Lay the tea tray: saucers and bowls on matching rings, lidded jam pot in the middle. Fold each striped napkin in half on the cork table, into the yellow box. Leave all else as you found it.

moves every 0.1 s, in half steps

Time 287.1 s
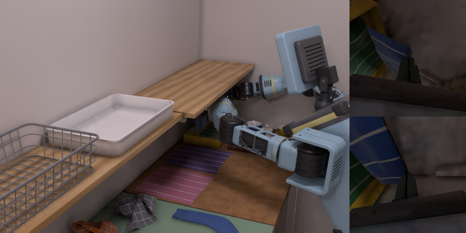C519 R550671811426541553466409524002e661633754 L531672766459539583470409527002e555650644

R483536508490502485500e464522486 L487538506488500485500
R487534508490502485500 L489538505488500485500
R492532503490500485500 L494534503488500485500
R506532497490498485500 L508534497488500485500
R517534492490498483500 L517532494486500486500
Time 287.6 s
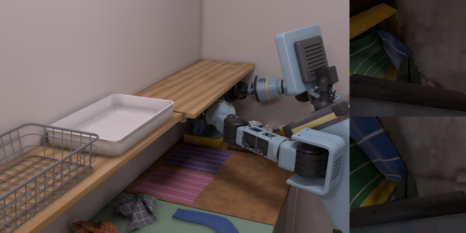C519 R548680811432555548455417532002e653639751 L530681767464551578459416536002e560652648

R523530491488500483500 L523532489486500486500
R525530489488500483500 L527530489486498486500
R527530489490498485500 L527530489488498485500
R529530488490498485500 L529528488488498485500
R529528488488498483500 L529526488486498484500
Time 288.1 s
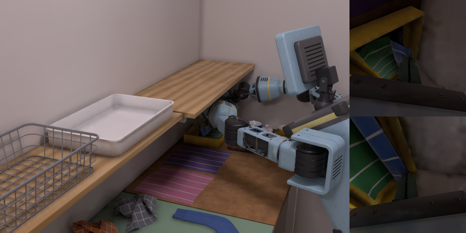C519 R555689808442571540442429540002e656640753 L537690764472566569446429546002e562654649

R527526489488498483500 L531526488486498484500
R529524488488498481500 L531526486486496484500
R531524488487498479500 L531524486486494482500
R533522488487496479500 L532522486485494480500
R531522486487496479500 L533522488485496480500
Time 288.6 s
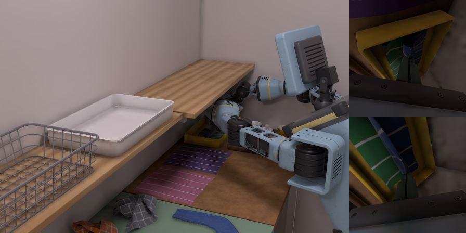C519 R564696805455584529429446546002e656641753 L546697760481579558433446552002e565654651

R529520488488496481500 L529522488486496482500
R525518489490498483500 L527518489488496483500
R515512494493498489500 L515510492491496491500
R506506497497498494513 L508504497496498497513
L502502500
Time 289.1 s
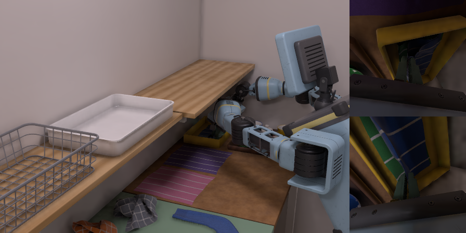C519 R568699803464590523423457548013e655642753 L550700758488585551427457553014e569655654

R500500500500500498500
hold
R500500500500500500511 L500500500500500500511
hold
L500500500
hold
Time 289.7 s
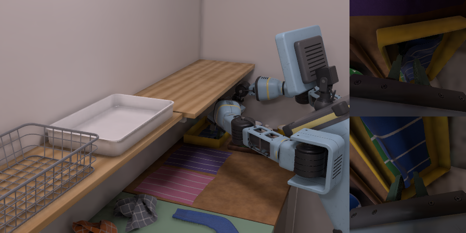C519 R568699803464591522423458548026e655642753 L550700758488585551427457553026e569655654

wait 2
R502498500 L500498498
R502496498 L500496498
R504488498 L499488494
R507482495 L503482492
R507478495503500506500 L502478488502500504500
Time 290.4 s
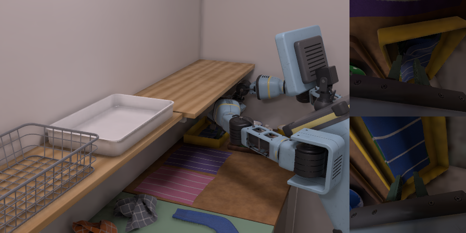C519 R569697802464591523423458548026e656641753 L550698757488585551427457553026e566654653

R505478493505500511500 L500478488507500509500
R503480494510500517500e550474514 L499478490512498515500
R501482492515500522500e550474516 L499480490515498520500
R500484486513498525500e552478514 L498482484513498521500
R499486476511496523500 L497484474510498519500
